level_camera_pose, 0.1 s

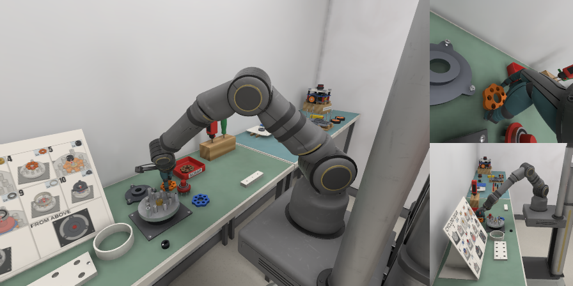R -183 441 642, 0 100 0, -9 0 100, 42, tips 12 2 104, 12 76 105, 6 36 62. Base. Camera 453, -1 39 92, 100 1 0
R454610410500600500491500600042t500500500i500500500m500500500 B500500500

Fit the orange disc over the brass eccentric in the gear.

R454610410500600500491500600021t501508500i501490500
